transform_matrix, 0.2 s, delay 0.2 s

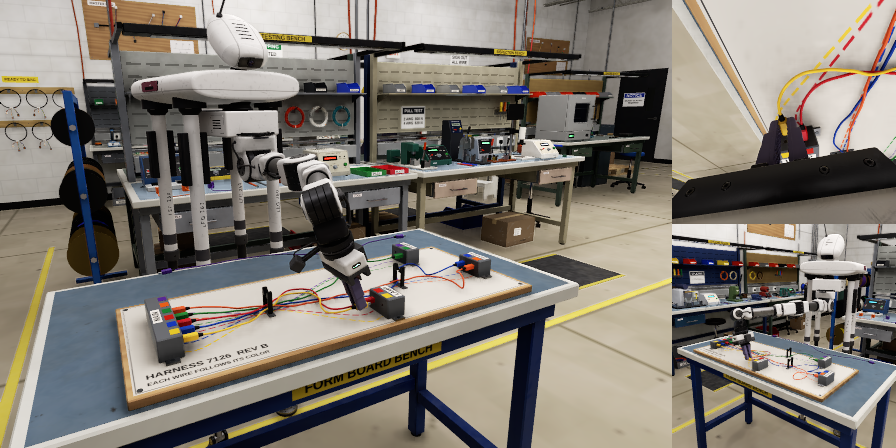R 913 -212 62, 9 33 -94, -97 25 -1, 11. Base. Camera 1488 -806 437, -71 66 -25, 68 73 -1
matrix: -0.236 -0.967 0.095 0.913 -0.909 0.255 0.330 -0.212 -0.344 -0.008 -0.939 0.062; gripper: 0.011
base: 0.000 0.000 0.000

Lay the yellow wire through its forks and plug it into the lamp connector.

matrix: -0.237 -0.967 0.095 0.916 -0.910 0.255 0.326 -0.200 -0.340 -0.009 -0.940 0.056; gripper: 0.000
base: 0.000 0.000 -0.001
